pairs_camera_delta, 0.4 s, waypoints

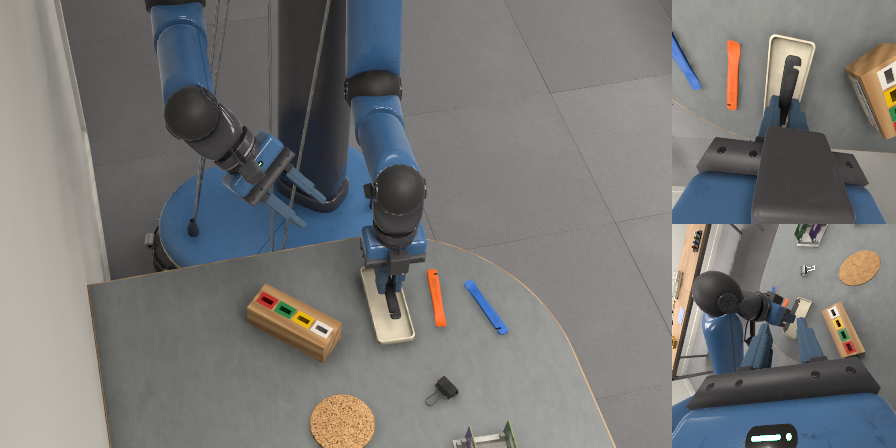R -43 -23 1641, 70 58 42, -61 79 -8, 36. L 85 94 1809, -4 65 76, -98 11 -14, 16. Camera 1549, 4 -61 -79

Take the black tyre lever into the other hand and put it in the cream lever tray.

R: position x=+0 y=+0 z=+0 | L: position x=+0 y=+1 z=+2 rotation rx=+1.0 ry=-0.4 rz=-0.9 grip=-15
